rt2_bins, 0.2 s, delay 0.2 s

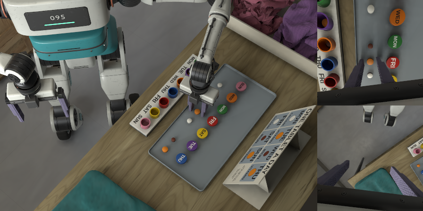R 465 -57 282, 0 0 -100, 0 100 0, 128. L 369 441 20, 0 0 -100, 58 81 0, 38. Base. Camera 1179 257 1562, -48 3 -88, 11 99 -3

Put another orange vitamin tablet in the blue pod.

0 128 128 128 128 128 128 0 128 128 128 128 128 128 213 128 128 128
